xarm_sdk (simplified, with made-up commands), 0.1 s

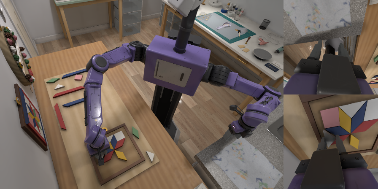R 624 -198 58, 0 0 -100, -78 62 1, 33. L 331 391 186, 0 0 -100, 53 -85 0, 55. Base. Camera 863 53 934, -61 -18 -77, -36 93 7
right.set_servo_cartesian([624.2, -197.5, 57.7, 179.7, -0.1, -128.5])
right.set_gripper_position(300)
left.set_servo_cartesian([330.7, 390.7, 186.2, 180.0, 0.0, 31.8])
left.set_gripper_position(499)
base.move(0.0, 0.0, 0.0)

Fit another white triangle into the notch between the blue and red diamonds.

right.set_servo_cartesian([626.1, -195.6, 56.3, 179.9, 0.2, -128.4])
right.set_gripper_position(10)
left.set_servo_cartesian([330.3, 390.0, 186.7, 180.0, 0.0, 31.8])
